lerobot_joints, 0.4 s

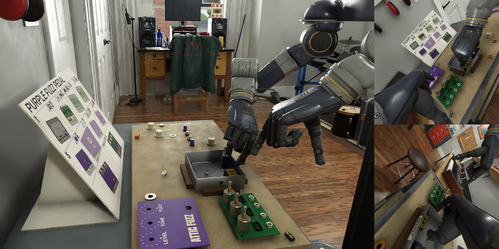R joints 25 49 -71 105 53 -70 -33, 437 53 84, 36 5 -93, -2 100 4, 32, tips 15 14 124, 15 79 125, 6 43 67, -10 41 59, -22 40 53. L joints 76 64 -66 127 70 -87 14, 399 229 170, 2 -1 -100, -91 42 -3, 72, tips 15 12 123, 15 -105 124, 6 -43 75, -10 -40 66, -22 -39 60. Torso joints 486. Base. Camera 669 680 405, -17 -93 -34, -99 17 1
{"right_j1.pos": 24.7, "right_j2.pos": 49.2, "right_j3.pos": -71.0, "right_j4.pos": 104.9, "right_j5.pos": 53.0, "right_j6.pos": -69.9, "right_j7.pos": -33.3, "right_grip.pos": 34, "right_thumb_x.pos": 15.2, "right_thumb_y.pos": 14.1, "right_thumb_z.pos": 124.4, "right_index_x.pos": 15.4, "right_index_y.pos": 79.1, "right_index_z.pos": 125.3, "right_middle_x.pos": 6.1, "right_middle_y.pos": 43.5, "right_middle_z.pos": 66.7, "right_ring_x.pos": -9.9, "right_ring_y.pos": 41.0, "right_ring_z.pos": 59.0, "right_little_x.pos": -22.0, "right_little_y.pos": 40.1, "right_little_z.pos": 53.3, "left_j1.pos": 76.3, "left_j2.pos": 63.6, "left_j3.pos": -66.2, "left_j4.pos": 127.0, "left_j5.pos": 69.6, "left_j6.pos": -86.7, "left_j7.pos": 14.3, "left_grip.pos": 74, "left_thumb_x.pos": 15.1, "left_thumb_y.pos": 12.3, "left_thumb_z.pos": 123.0, "left_index_x.pos": 15.0, "left_index_y.pos": -105.2, "left_index_z.pos": 123.8, "left_middle_x.pos": 6.0, "left_middle_y.pos": -43.2, "left_middle_z.pos": 74.7, "left_ring_x.pos": -9.7, "left_ring_y.pos": -40.3, "left_ring_z.pos": 66.0, "left_little_x.pos": -21.5, "left_little_y.pos": -38.5, "left_little_z.pos": 59.7, "t1.pos": 485.9, "forward.pos": 0.0, "left.pos": 0.0, "turn_left.pos": 0.0}

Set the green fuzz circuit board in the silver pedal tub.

{"right_j1.pos": 24.4, "right_j2.pos": 49.6, "right_j3.pos": -70.6, "right_j4.pos": 105.0, "right_j5.pos": 53.2, "right_j6.pos": -70.3, "right_j7.pos": -33.0, "right_grip.pos": 32, "right_thumb_x.pos": 14.7, "right_thumb_y.pos": 14.5, "right_thumb_z.pos": 124.5, "right_index_x.pos": 15.0, "right_index_y.pos": 78.8, "right_index_z.pos": 125.3, "right_middle_x.pos": 6.1, "right_middle_y.pos": 43.2, "right_middle_z.pos": 74.0, "right_ring_x.pos": -9.8, "right_ring_y.pos": 40.2, "right_ring_z.pos": 66.0, "right_little_x.pos": -21.5, "right_little_y.pos": 39.3, "right_little_z.pos": 59.4, "left_j1.pos": 76.3, "left_j2.pos": 63.6, "left_j3.pos": -66.2, "left_j4.pos": 127.0, "left_j5.pos": 69.6, "left_j6.pos": -86.7, "left_j7.pos": 14.3, "left_grip.pos": 74, "left_thumb_x.pos": 15.1, "left_thumb_y.pos": 12.0, "left_thumb_z.pos": 123.1, "left_index_x.pos": 14.9, "left_index_y.pos": -105.4, "left_index_z.pos": 124.1, "left_middle_x.pos": 6.0, "left_middle_y.pos": -43.2, "left_middle_z.pos": 74.6, "left_ring_x.pos": -9.7, "left_ring_y.pos": -40.5, "left_ring_z.pos": 66.1, "left_little_x.pos": -21.3, "left_little_y.pos": -38.6, "left_little_z.pos": 59.2, "t1.pos": 485.8, "forward.pos": -0.1, "left.pos": 0.0, "turn_left.pos": 0.0}
